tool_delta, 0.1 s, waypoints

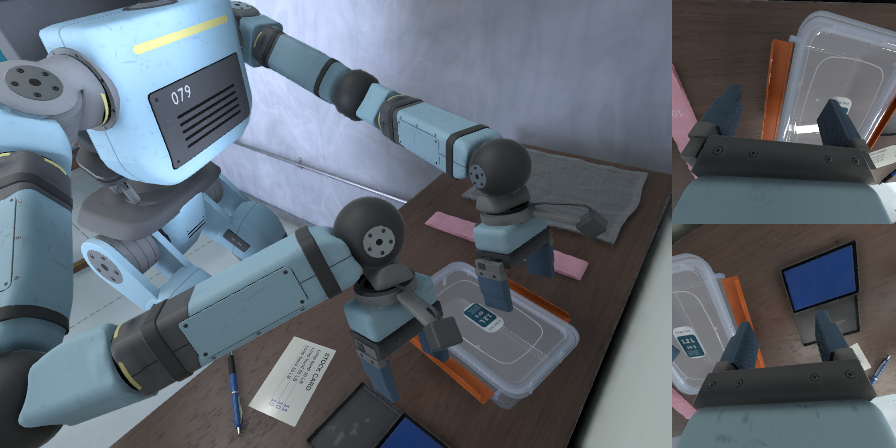R 45 417 280, 21 93 -31, -80 -2 -59, 71. L 221 428 410, 19 93 -32, -80 -5 -60, 94. Camera 514, -6 58 81, 99 10 0

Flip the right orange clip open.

R500493497502500500482 L502499491505500502464
